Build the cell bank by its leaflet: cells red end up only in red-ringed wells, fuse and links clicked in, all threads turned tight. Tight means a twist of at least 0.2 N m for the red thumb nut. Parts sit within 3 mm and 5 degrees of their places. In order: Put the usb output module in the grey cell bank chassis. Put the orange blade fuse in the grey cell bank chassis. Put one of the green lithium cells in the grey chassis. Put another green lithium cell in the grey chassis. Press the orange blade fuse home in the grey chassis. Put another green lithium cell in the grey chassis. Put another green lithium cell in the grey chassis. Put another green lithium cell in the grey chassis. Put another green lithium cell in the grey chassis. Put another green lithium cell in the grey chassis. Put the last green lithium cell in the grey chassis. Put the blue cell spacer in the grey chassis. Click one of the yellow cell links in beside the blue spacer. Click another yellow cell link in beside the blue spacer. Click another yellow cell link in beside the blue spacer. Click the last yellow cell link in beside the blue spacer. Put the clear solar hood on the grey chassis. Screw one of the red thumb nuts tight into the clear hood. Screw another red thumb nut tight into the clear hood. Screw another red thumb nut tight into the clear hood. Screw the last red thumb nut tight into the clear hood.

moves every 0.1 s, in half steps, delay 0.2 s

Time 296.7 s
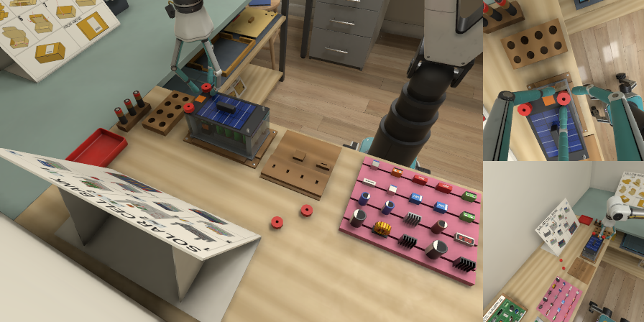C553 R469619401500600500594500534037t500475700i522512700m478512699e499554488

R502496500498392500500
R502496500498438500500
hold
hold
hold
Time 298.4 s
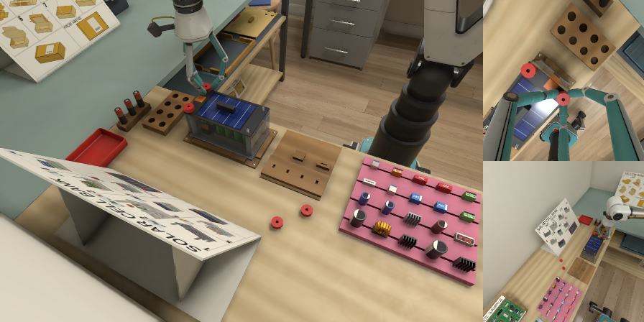C553 R469619401501600500533500594019t500484698i513507698m486508698e499554488

R504496500500654500500
R504496500500658500500
R504496500500658500500t500516495i476491491m520484491
R504496500500658500500e498506498
R504496500500660500500
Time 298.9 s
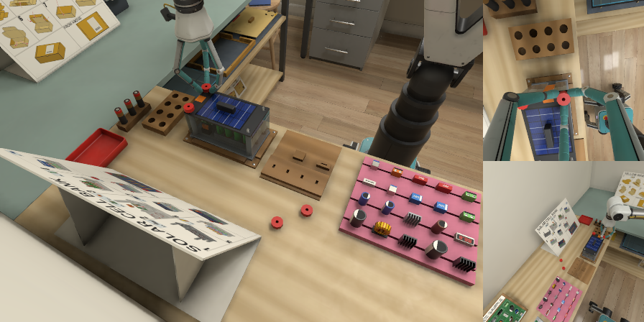C553 R469619401500600500595500530019t500484698i514506698m487509698e499554489

R502496500500660500500
R502496500500660500500
R502496500500660500500i476492491
R502496500500660500500
R502496500500660500500
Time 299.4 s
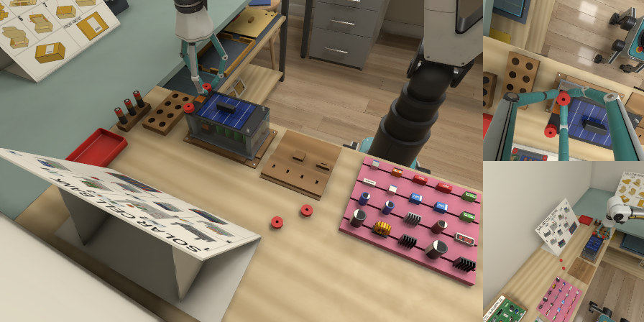C553 R469619401500600500570500429019t500484698i514506698m486508698e499554489

R502496500500660500500
R502496500500658500500m520484490
R502496500500658500500e498504498
R502496500500660500500
R502496500500660500500
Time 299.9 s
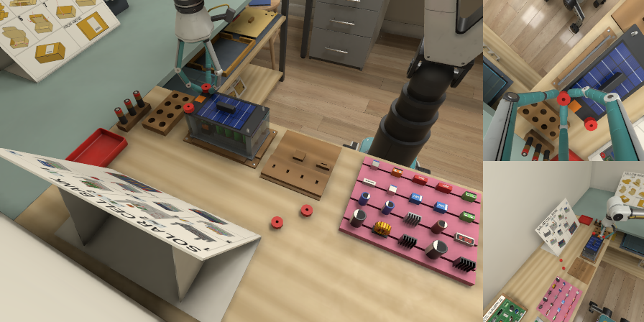C553 R469619401500600500468500405019t500484698i514507698m486508698e499553489

R502496502500660500500
R502496502500660500500
R502496502500660500500
R504496502500660500500
R504496502500660500500e500502500
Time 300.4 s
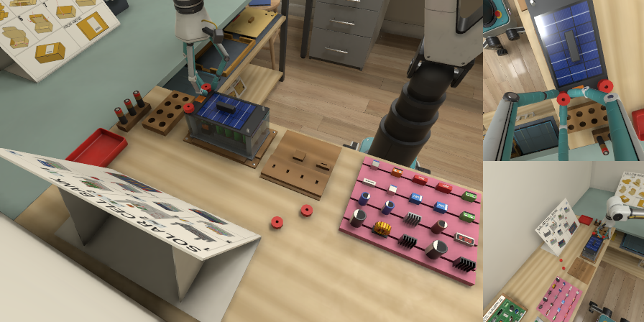C553 R469619401500600500401500487019t500484698i514507698m486508698e499553488

R504496502500658500500
R504496502500658500500
R504496502500632500500i476493492m521484490
R504496502502586500500
hold
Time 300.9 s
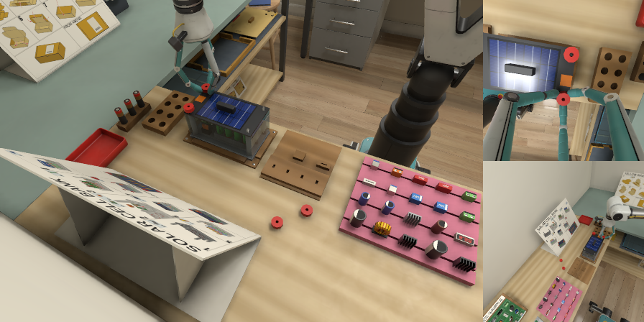C553 R469619401500600500443501582019t500484698i513507698m486508698e499553489

R504496500500516500500
hold
Ri478492491
hold
R506496501500498500500t500512496i483493494m517489493
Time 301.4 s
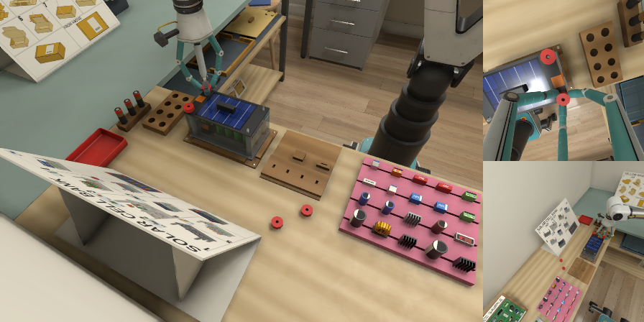C553 R469619401500600500478500598019t500484698i513508699m485507698e499553488

R504496500500490500500t500504499i494498498m506496498
R504496500500474500500t500499500i500501500m499500500
R504496500500434500500t500499500i501501500m499501500
R504496500500394500500t500499500i501501500m499501500
R504496500500364500500t500498500i502500500m498501500
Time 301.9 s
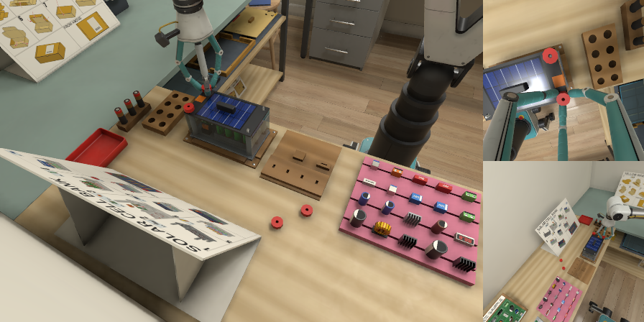C553 R469619401500600500470500595022t500482699i514509699m484508699e499553488

R504496500500350500500t500495500i506502500m496503500e500508502
R504496500500346500500t500495500i507503500m496503500
R502496500500344500500
R502496500500344500500t500498500i502501500m499502500
R502496500500344500500t500499501m500501501
